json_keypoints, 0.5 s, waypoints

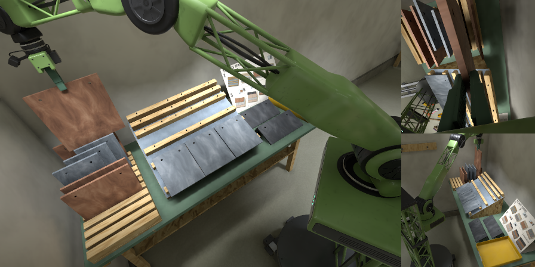R 1038 293 449, -1 -1 -100, 89 -46 0, 9. Camera 248 541 712, 48 -59 -65, -84 -52 -15
{"arm": {"points": [1039.0, 293.3, 568.8, 1025.6, 299.1, 448.8, 1051.0, 286.1, 448.7]}}

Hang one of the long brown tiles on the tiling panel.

{"arm": {"points": [970.1, 166.5, 590.4, 961.0, 170.5, 470.4, 978.8, 161.4, 470.4]}}
